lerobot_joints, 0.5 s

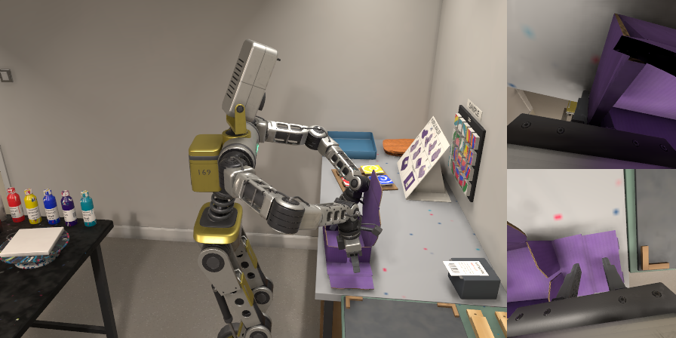R joints 90 60 -110 109 76 -62 54, 441 -259 65, 19 6 -98, 1 -100 -6, 40. L joints 80 14 -107 71 109 -84 52, 399 57 21, -45 1 -90, -3 -100 0, 12. Torso joints 438. Base. Camera 219 -1530 961, -7 91 -40, 100 7 -3
{"right_j1.pos": 89.7, "right_j2.pos": 59.7, "right_j3.pos": -109.9, "right_j4.pos": 109.4, "right_j5.pos": 75.7, "right_j6.pos": -61.7, "right_j7.pos": 53.6, "right_grip.pos": 36, "left_j1.pos": 79.9, "left_j2.pos": 13.8, "left_j3.pos": -107.2, "left_j4.pos": 70.7, "left_j5.pos": 109.1, "left_j6.pos": -83.8, "left_j7.pos": 51.6, "left_grip.pos": 11, "t1.pos": 438.2, "forward.pos": 0.0, "left.pos": 0.0, "turn_left.pos": 0.0}

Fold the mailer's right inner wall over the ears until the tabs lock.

{"right_j1.pos": 85.9, "right_j2.pos": 58.7, "right_j3.pos": -109.5, "right_j4.pos": 96.0, "right_j5.pos": 89.8, "right_j6.pos": -64.1, "right_j7.pos": 36.2, "right_grip.pos": 36, "left_j1.pos": 78.0, "left_j2.pos": 12.9, "left_j3.pos": -107.3, "left_j4.pos": 67.3, "left_j5.pos": 110.7, "left_j6.pos": -85.4, "left_j7.pos": 49.5, "left_grip.pos": 11, "t1.pos": 437.5, "forward.pos": 0.0, "left.pos": 0.1, "turn_left.pos": 0.0}
